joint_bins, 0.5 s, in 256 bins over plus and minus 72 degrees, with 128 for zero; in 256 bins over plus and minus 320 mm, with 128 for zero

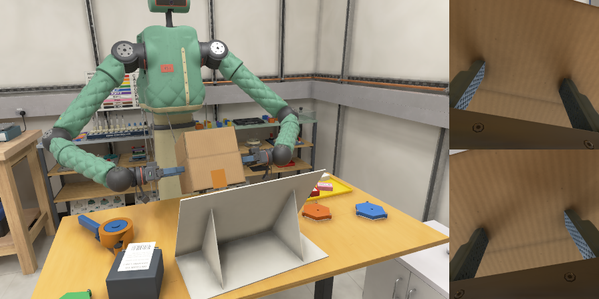R joints 32 41 -49 91 142 -55 59, 744 -105 185, -1 100 -1, -90 -1 -44, 91. L joints 32 42 -50 92 144 -53 58, 742 106 187, 1 -100 0, 90 1 44, 88. Torso joints 830. Base. Camera 1733 -239 570, -91 29 -30, 31 95 -3

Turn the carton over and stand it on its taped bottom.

126 126 128 124 128 126 164 210 127 126 128 124 128 127 165 205 128 128 128 128
